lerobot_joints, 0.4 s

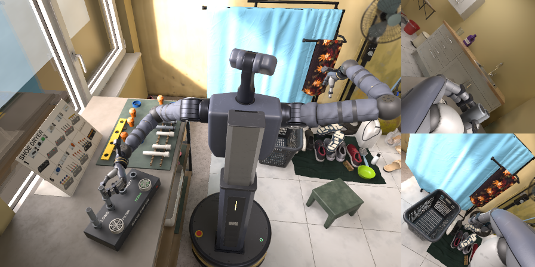R joints 36 117 -32 119 103 -50 16, 411 -460 263, 0 0 -100, 100 0 0, 96, tips 15 -12 123, 21 106 124, 4 106 125, -13 107 122, -28 104 102. L joints 46 39 134 115 46 21 -12, -280 546 189, -86 51 0, 51 86 0, 16, tips 15 -31 124, 24 -61 125, 6 -62 125, -10 -43 55, -22 -42 50. Torso joints 647. Base. Camera -861 76 1113, 71 9 -70, 11 -99 -1
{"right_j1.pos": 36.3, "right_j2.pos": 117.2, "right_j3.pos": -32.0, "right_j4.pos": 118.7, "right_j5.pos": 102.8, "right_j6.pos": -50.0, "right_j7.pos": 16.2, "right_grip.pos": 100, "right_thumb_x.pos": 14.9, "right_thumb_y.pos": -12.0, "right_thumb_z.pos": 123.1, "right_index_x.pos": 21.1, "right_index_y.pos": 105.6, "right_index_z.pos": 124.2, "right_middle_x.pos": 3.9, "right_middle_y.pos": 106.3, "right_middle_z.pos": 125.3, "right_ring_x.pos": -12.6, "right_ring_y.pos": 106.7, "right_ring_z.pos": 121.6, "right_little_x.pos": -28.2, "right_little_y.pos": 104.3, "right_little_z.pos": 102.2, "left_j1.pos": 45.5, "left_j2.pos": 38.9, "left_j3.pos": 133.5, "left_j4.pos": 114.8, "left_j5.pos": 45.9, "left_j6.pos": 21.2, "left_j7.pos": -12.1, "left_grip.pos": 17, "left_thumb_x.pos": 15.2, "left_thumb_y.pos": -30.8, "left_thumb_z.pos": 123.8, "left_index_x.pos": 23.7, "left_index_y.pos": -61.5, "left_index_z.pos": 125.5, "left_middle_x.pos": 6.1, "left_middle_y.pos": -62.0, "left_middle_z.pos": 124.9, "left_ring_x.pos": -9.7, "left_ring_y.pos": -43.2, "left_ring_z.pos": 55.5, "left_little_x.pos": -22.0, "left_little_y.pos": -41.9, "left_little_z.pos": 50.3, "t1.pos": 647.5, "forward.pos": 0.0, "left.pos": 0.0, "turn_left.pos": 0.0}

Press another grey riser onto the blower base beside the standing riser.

{"right_j1.pos": 36.3, "right_j2.pos": 117.2, "right_j3.pos": -32.0, "right_j4.pos": 118.7, "right_j5.pos": 102.8, "right_j6.pos": -50.0, "right_j7.pos": 16.2, "right_grip.pos": 100, "right_thumb_x.pos": 14.9, "right_thumb_y.pos": -12.0, "right_thumb_z.pos": 123.1, "right_index_x.pos": 21.1, "right_index_y.pos": 105.6, "right_index_z.pos": 124.3, "right_middle_x.pos": 3.9, "right_middle_y.pos": 106.3, "right_middle_z.pos": 125.3, "right_ring_x.pos": -12.6, "right_ring_y.pos": 106.7, "right_ring_z.pos": 121.6, "right_little_x.pos": -28.2, "right_little_y.pos": 104.3, "right_little_z.pos": 102.2, "left_j1.pos": 44.1, "left_j2.pos": 37.7, "left_j3.pos": 134.9, "left_j4.pos": 113.9, "left_j5.pos": 46.4, "left_j6.pos": 22.0, "left_j7.pos": -10.1, "left_grip.pos": 1, "left_thumb_x.pos": 18.0, "left_thumb_y.pos": -54.6, "left_thumb_z.pos": 114.9, "left_index_x.pos": 21.7, "left_index_y.pos": -48.8, "left_index_z.pos": 121.1, "left_middle_x.pos": 5.2, "left_middle_y.pos": -50.4, "left_middle_z.pos": 119.8, "left_ring_x.pos": -9.8, "left_ring_y.pos": -43.3, "left_ring_z.pos": 55.2, "left_little_x.pos": -21.3, "left_little_y.pos": -41.1, "left_little_z.pos": 50.8, "t1.pos": 647.5, "forward.pos": 0.2, "left.pos": 0.0, "turn_left.pos": 0.0}
